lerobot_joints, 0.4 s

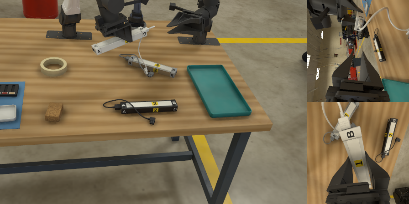R joints 22 20 70 81 75 91, 387 -71 185, 2 29 -96, 92 36 13, 40. L joints 16 -22 144 -19 57 73, 360 83 213, 64 -74 -19, 1 26 -97, 24. Camera 1529 -186 815, -77 16 -62, 12 99 12
{"right_j1.pos": 22.5, "right_j2.pos": 20.3, "right_j3.pos": 70.5, "right_j4.pos": 81.3, "right_j5.pos": 74.9, "right_j6.pos": 91.1, "right_grip.pos": 53, "left_j1.pos": 15.8, "left_j2.pos": -21.8, "left_j3.pos": 144.2, "left_j4.pos": -19.4, "left_j5.pos": 57.3, "left_j6.pos": 72.8, "left_grip.pos": 32}

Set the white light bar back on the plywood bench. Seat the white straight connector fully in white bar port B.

{"right_j1.pos": 23.8, "right_j2.pos": 23.6, "right_j3.pos": 65.9, "right_j4.pos": 83.0, "right_j5.pos": 79.7, "right_j6.pos": 63.6, "right_grip.pos": 39, "left_j1.pos": 10.6, "left_j2.pos": -22.5, "left_j3.pos": 144.5, "left_j4.pos": -18.7, "left_j5.pos": 56.6, "left_j6.pos": 72.6, "left_grip.pos": 55}
